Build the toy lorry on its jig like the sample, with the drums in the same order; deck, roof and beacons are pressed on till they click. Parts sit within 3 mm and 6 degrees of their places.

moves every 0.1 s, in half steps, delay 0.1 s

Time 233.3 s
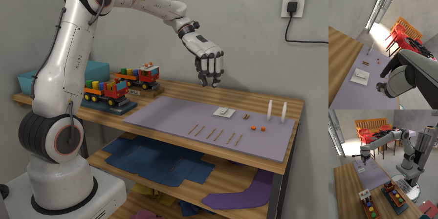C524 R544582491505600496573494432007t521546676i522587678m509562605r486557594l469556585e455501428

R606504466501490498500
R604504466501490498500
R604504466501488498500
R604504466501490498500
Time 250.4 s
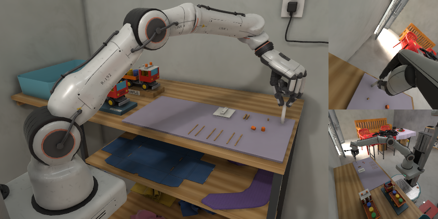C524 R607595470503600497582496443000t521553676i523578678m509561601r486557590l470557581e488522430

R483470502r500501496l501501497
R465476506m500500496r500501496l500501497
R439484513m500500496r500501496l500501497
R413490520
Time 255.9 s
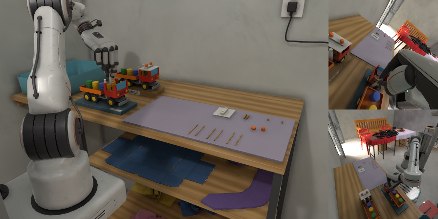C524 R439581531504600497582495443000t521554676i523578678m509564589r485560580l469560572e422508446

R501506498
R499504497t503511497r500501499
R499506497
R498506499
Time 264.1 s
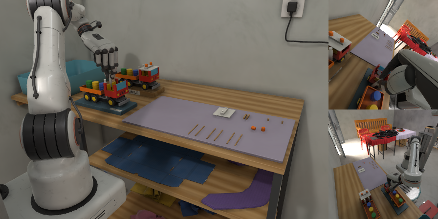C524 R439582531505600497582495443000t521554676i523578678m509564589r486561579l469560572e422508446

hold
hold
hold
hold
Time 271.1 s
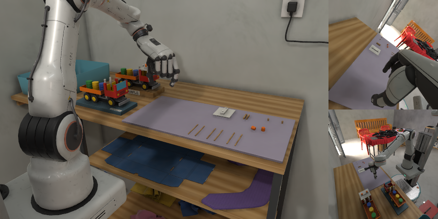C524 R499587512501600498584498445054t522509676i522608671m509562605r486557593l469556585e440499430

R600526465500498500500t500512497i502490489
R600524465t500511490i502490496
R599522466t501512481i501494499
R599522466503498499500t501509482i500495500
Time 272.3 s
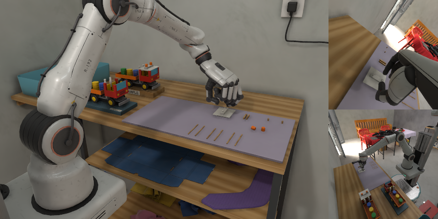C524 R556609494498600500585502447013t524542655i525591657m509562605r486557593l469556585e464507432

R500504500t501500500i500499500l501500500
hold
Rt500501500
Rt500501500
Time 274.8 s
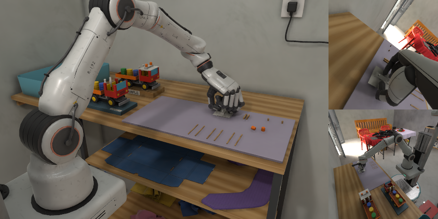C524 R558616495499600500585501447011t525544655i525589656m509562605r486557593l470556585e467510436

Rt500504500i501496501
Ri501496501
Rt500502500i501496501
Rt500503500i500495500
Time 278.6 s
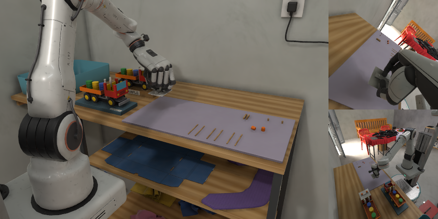C524 R491595509502600498584497445002t524549654i526581656m509564589r486560580l469559572e439497428

R407454526
R407454526499500502500
R408456524
R408458524499502502500
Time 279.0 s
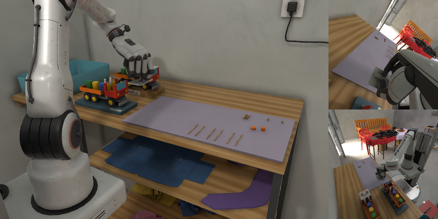C524 R471585514503600498583496445002t524549654i526581656m509564589r486560580l469559572e433497429

R407466526
R410480525
R426500520499500502500
R447520515
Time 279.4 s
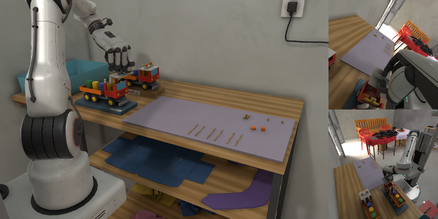C524 R451579520503600498583496444002t524549654i526581656m509564589r486560580l469559572e428499433

R473530508
R490528502
R499516497
R501504498
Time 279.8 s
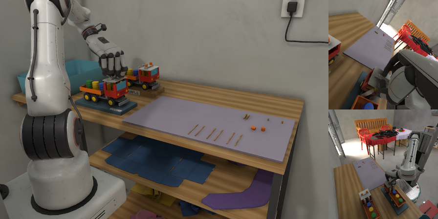C524 R445585521503600497583496444002t524549654i526581656m509564589r486560580l469559572e425501437

hold
hold
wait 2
R502498496
hold
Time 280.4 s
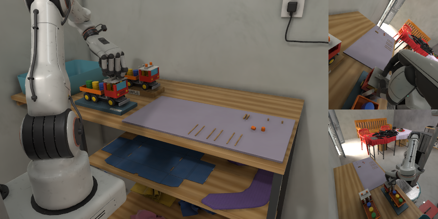C524 R446585522503600497583496444002t524549654i526581656m509564589r486560580l469559572e425502437

hold
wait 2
R502502496
R502504496503500499500
R501504498
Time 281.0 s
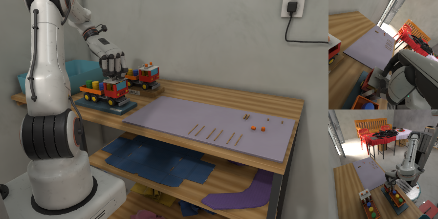C524 R446586521503600497583496444002t524549654i526581656m509564589r486560580l469559572e425501437

R499504497
R501506498
R502504496
R502502496t502505499i501494497r499501499
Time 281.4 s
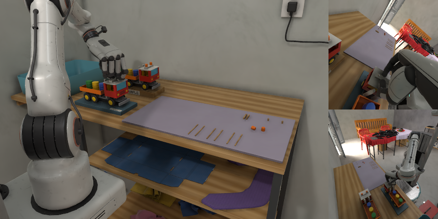C524 R446587522503600498583496444002t524549654i526581656m509564589r486560580l469559572e425501436

R501504498
R501498498
hold
hold
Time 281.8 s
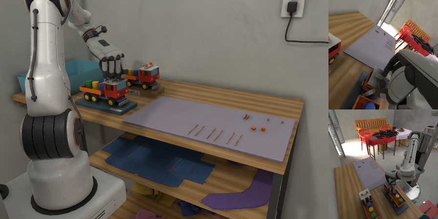C524 R446587521503600498583497444002t525549655i526581656m509564589r485561579l469559572e425501436

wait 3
R501504498
R501510498t501509496i501491495m500499501r500500501l500500501
R501514498t502514494i503487492
R500518496
R500522496i503486493m500500499r500501499l501500500
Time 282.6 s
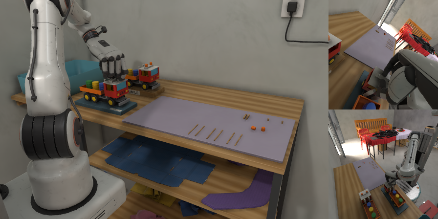C524 R446588522503600499583497444002t525549654i526581656m509564590r486560580l468559573e425501436

R501524498t501514494i502487494
R501524498
hold
hold
R503508499
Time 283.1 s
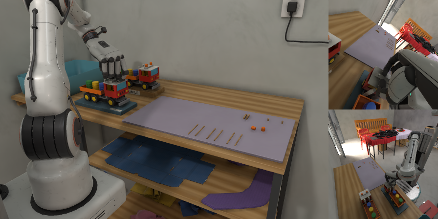C524 R446588522503600500583497444002t525550653i528582655m509564589r486561580l469560572e425501436

R504496497
R502496496
R501496498t501511496i501490495
R501496498t500504498i500497498
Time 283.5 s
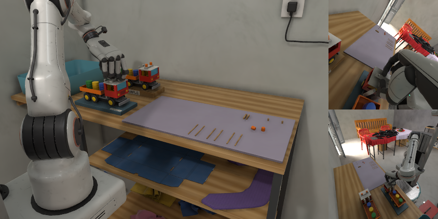C524 R446588521503600499583497444001t525550654i528581656m509564589r486561580l469560572e425501436

Rt500499500i500501500
R502496496t500498500
Rt500498500i500502500
R501496498t500498499i500502499
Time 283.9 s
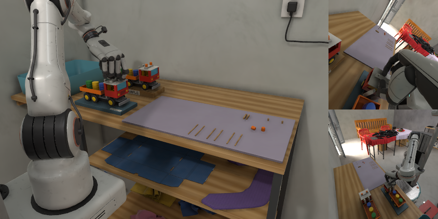C524 R446587521503600498583497444004t525548654i527583656m509564589r486561580l469560572e425501436

R501494498t501496499i500504499
R502486496
R508478493t500499501i499503501m500499507r500500504l500500503
R529478484t499500501i498502501m500499508r500499506l501497507
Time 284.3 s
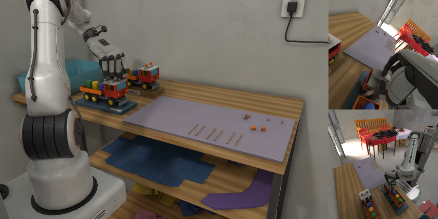C524 R446586521503600498583496444009t526544653i527586655m509564589r486561580l469560572e425501436

R553486472500502500500i498502501m500500508r500497510l500498505
R578498460500506500500m500500508l501497507
R592508454500510500500m500499508r500500504l501499505
R600512451500512500500r500500503l501498504
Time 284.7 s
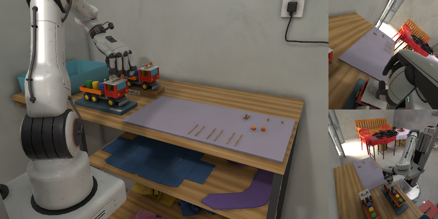C524 R457583516503600498582497442010t525544654i525588656m509563599r486558589l469557579e429498431

R599514450500512500500r500500503l501500502
R601514449500512500500l501500502
R599514450500512500500r500499502
R599514450498512499500l500500501
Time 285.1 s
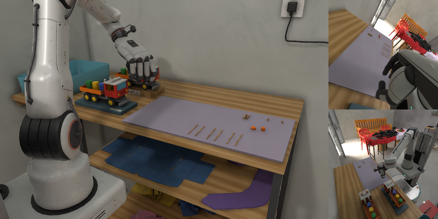C524 R478587506501600499576498435010t525544654i525589656m509561605r486558593l470556584e435496425

R601514449499512497500
R598514452499512497500
R599514450501514498500
R599516448501514498500
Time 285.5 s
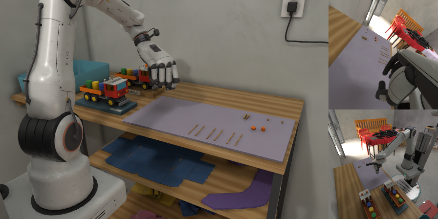C524 R500590496500600498570499429010t525544654i525589656m509561605r486557594l470556585e441495423

R600516451499512497500
R600514451498512499500
R600514451498514499500
R599514450499514497500
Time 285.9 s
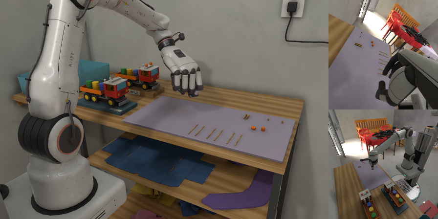C524 R522594485499600499563499422010t525544654i525589656m509561605r486557594l470556585e448497423

R600516451501512498500
R601516449501512498500
R599514450499512497500
R598514452499512497500
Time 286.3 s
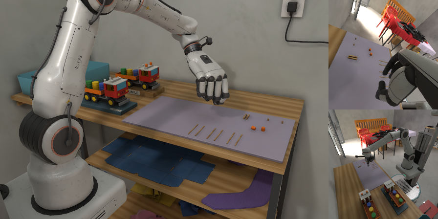C524 R543598475498600499555500416010t525544654i525589656m509561605r486557594l470556585e458500425

R600514451499512497500
R598516452501512498500
R597522454501510498500
R589532456499508497500
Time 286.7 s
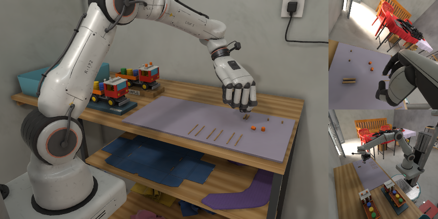C524 R565601464498600499547500412010t525544654i525589656m509561605r486557594l470556585e471507427

R576540463499506497500
R549542476499504497500
R521534491
R503520499
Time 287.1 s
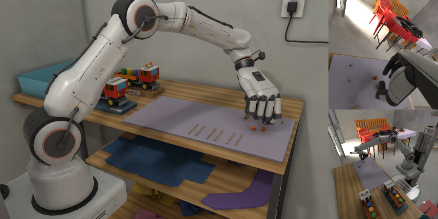C524 R581610456497600499542500409010t525544654i525589656m509561605r486557594l470556585e482516428

hold
R497498501
hold
hold
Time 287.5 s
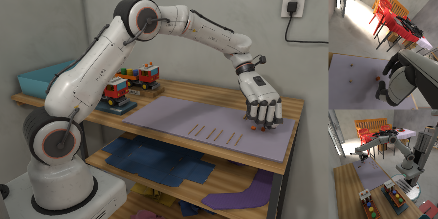C524 R582612456498600499542500409010t525544654i525589656m509561605r486557594l470556585e483516428

hold
R497498501
hold
R497498501
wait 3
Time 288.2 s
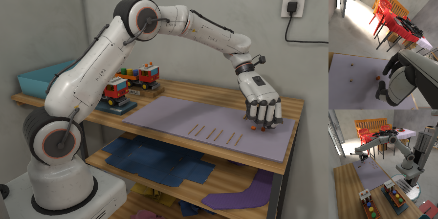C524 R582612457498600499542499409010t525544654i525589656m509561605r486557594l470556585e483516428

R507506499503500499500
R514516499
R510524498
R503524499
R498514499
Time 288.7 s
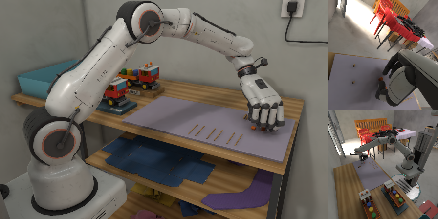C524 R584616457498600500542500409010t525544654i525589656m509561605r486557594l470556585e485518429

hold
Ri499500500
hold
hold
R498500499
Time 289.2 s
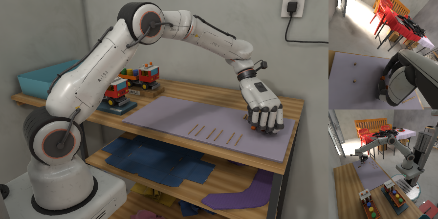C524 R584618457499600500542500409009t525544654i525589656m509561605r486557594l470556585e485519429

Ri500501501
R498502499
Rt500503501i500498501
Rt499505501i500496501
Ri500496500
Rt500504500i501495500
R497502501i501495500m499500501
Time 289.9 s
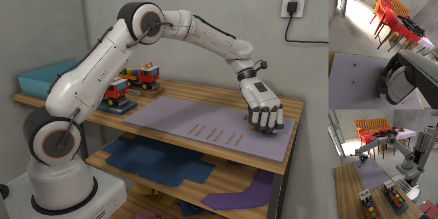C524 R584618456499600500542500409004t524548655i525587657m509561605r486557594l470556585e485519429

Rt500503499
Rt500503499i500495500
Rt500503500i500495500
R497500501t501499500i500499500
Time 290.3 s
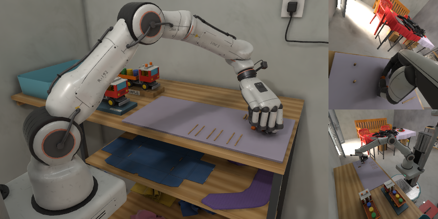C524 R584618456499600500542500409000t524551654i526583657m508561605r486557594l470556585e485519429

Rt501501499i501498499m500501498r500500498l501500498
Rt501503498i501496498m500500495r500500496l501501496
Rr500500496
Rt500504498m500500495r500500496l501501496
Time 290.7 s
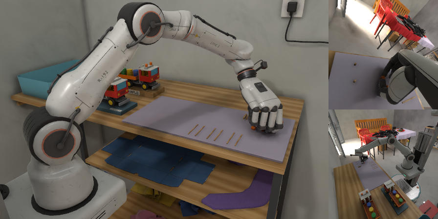C524 R584618457499600500542500409000t525552654i526582656m509562603r486557592l470556583e485519429

Ri500496499m500500496r500500496l501501497
Rm500500496r500500496l501501497
R498498499m500500496r500501496l500501497
R498494499m500500496r500501496l500500497
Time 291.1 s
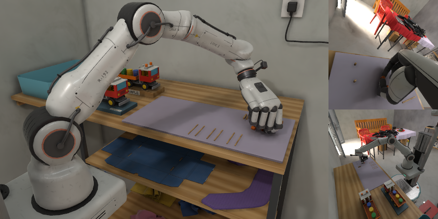C524 R584618457499600500542500409000t524552654i526581656m509562597r486557587l470557578e485519429

R499490497m500500496r500501496l500500497
R499486497m500500496r499501496l500501497
R497484496
R496484498i501496498m500501497r499502498l500501498
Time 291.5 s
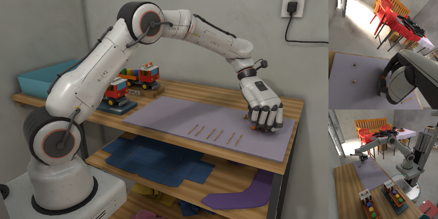C524 R584616457499600500542500409000t524552654i526581657m509562592r486558582l470558574e485518429

R498486499
Rt500503499m500502498r500502499l500501499
R498496499
hold
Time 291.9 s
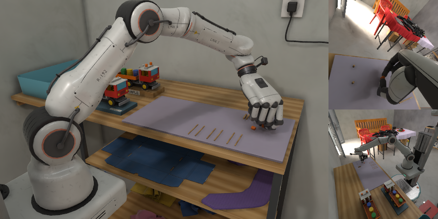C524 R584614456499600500542500409000t524552654i526581657m509563589r486560580l469559573e484518429

hold
R489486503
R475474509
R446466521501498498500
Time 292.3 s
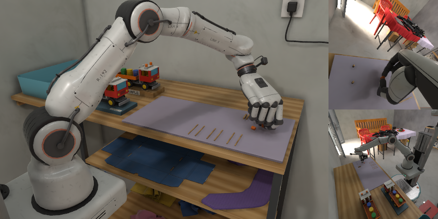C524 R583613457499600500542500409000t524552654i526581657m509564589r486561580l469560572e484517428

R421468533499494497500
R407470539498492499500
R401474543498490499500
R398476543498488499500
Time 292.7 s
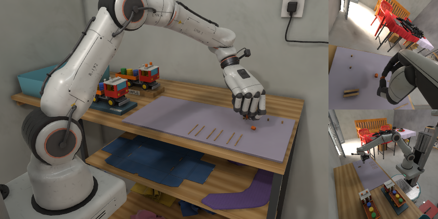C524 R568607463501600500546500411000t524552654i526581657m509564589r486561580l469560572e473509427

R396476543498486499500
R399476542498488499500
R398476543498488499500
R401476543497488501500
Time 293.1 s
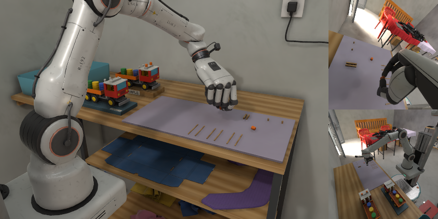C524 R546601473503600499554497416000t524552654i526581657m509564589r486561580l469560572e459501425

R398476543497486501500
R398476543498486499500
R399476542498486499500
R398474543498488499500
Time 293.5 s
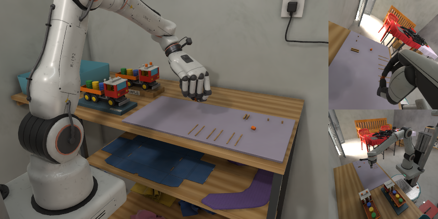C524 R525596482506600497562494422000t524552654i526581657m509564589r486561580l469560572e448497423

R401476543499488502500
R398476543499486502500
R399476542498486499500
R401476543498488499500
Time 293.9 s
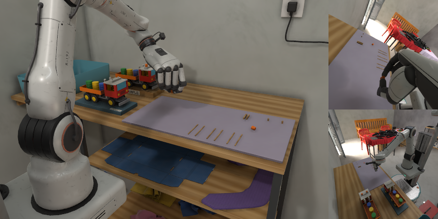C524 R503591491508600496570492429000t524552654i526581657m509564589r486561580l469560572e440495421

R401476543499488502500
R401476543499488502500
R401476543498486499500
R400478544498486499500
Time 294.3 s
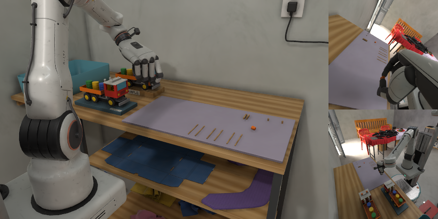C524 R481586501510599496576490435000t524552654i526581657m509564589r486561580l469560572e434495423

R398478543498488499500
R401478543500488500500
R401478543499490502500
R413488536499494502500
